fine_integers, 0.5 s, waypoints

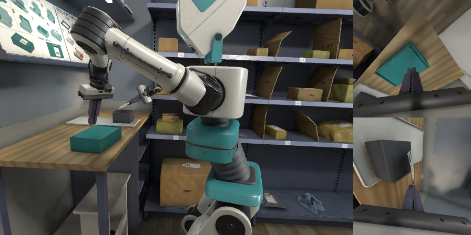R 731 -427 128, 87 -1 -50, 50 0 87, 0. L 548 138 129, 33 -10 -94, 30 96 0, 4. Base. Camera -68 782 339, 33 -92 -21, -94 -34 4
73060,-42661,12759,15920,15724,9040,20,54827,13763,12902,4181,27598,-721,362,0,0,0

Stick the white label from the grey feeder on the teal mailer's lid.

69304,-24375,13215,11578,20632,12163,21,54829,13767,12899,4181,27597,-722,681,-7,-2,-3
